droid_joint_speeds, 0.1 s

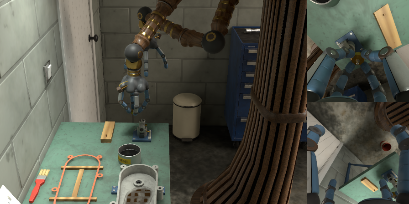R joints -68 46 97 116 -47 -103 -135, 549 -232 227, 0 0 -100, 0 100 0, 195, tips 0 -110 179, 109 0 179, 0 109 179, -109 0 179. L joints -56 82 127 98 -74 -55 140, 610 124 146, 1 0 -100, 99 17 1, 28, tips 0 24 178, 24 0 179, 0 -24 179, -24 0 179. Torso joints 644. Camera 579 1753 995, -3 -89 -45, -100 4 0

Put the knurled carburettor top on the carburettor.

[0.00, 0.00, 0.00, -0.01, 0.00, 0.00, 0.00, 0.00, 0.000, 0.000, 0.000, 0.000, 0.000, 0.000, 0.000, 0.000, 0.000, 0.000, 0.000, 0.000, -0.07, -0.02, 0.10, 0.20, 0.18, 0.03, 0.01, 0.93, 0.000, 0.000, 0.000, 0.000, 0.000, 0.000, 0.000, 0.000, 0.000, 0.000, 0.000, 0.000, 0.000]
